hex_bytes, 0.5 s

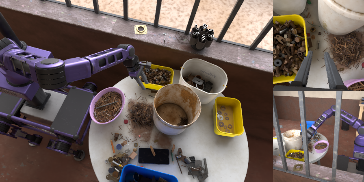R 74 943 556, 42 89 -18, -40 0 -92, 31. Camera 1042, 3 88 48, 100 -3 0

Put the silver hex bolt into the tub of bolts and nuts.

80B7F695C8068007F3BFB
